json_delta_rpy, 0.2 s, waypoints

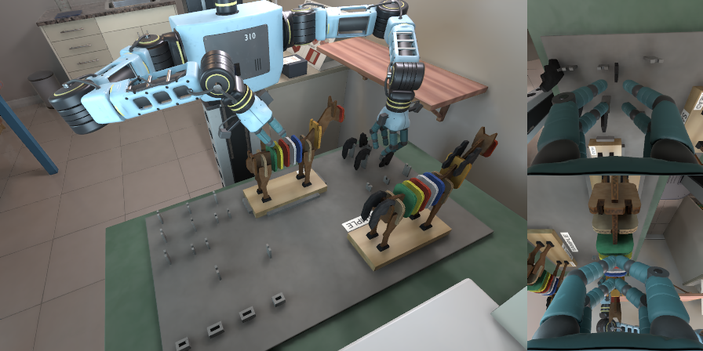R 411 -24 1026, 0 53 -85, -100 -1 0, 0, tips 18 -3 129, 19 6 129, -19 5 130, -19 -5 130. L 448 324 894, 0 0 -100, 100 -4 0, 19, tips 18 18 131, 19 -18 131, -19 -18 131, -19 18 131. Base. Camera 922 -252 1419, -69 25 -68, 40 91 -7

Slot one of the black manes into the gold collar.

{"right": {"position": {"x": 0.3, "y": -0.3, "z": -5.3}, "rotation": {"roll": 0.0, "pitch": 0.1, "yaw": 0.0}, "thumb": {"thumb_x": 0.0, "thumb_y": 28.0, "thumb_z": -21.0}, "index": {"index_x": 0.0, "index_y": -41.0, "index_z": -35.0}, "middle": {"middle_x": 0.0, "middle_y": -39.4, "middle_z": -36.7}, "ring": {"ring_x": 0.0, "ring_y": 40.0, "ring_z": -36.0}}, "left": {"position": {"x": 0.9, "y": -0.3, "z": -0.3}, "rotation": {"roll": 0.0, "pitch": 0.1, "yaw": 0.0}, "thumb": {"thumb_x": 0.0, "thumb_y": 0.0, "thumb_z": -0.2}, "index": {"index_x": 0.0, "index_y": -0.3, "index_z": 0.1}, "middle": {"middle_x": 0.0, "middle_y": -0.7, "middle_z": 0.2}, "ring": {"ring_x": 0.0, "ring_y": 0.3, "ring_z": 0.1}}}
